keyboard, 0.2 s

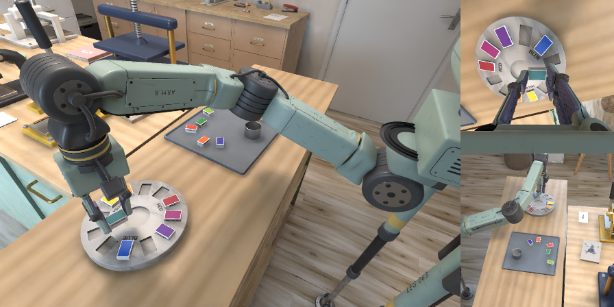R -193 391 282, 1 100 0, -74 0 -67, 33. Base. Camera 466, 4 64 76, 100 -5 0

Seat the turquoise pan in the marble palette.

> a9 f7 s22 q12 x3
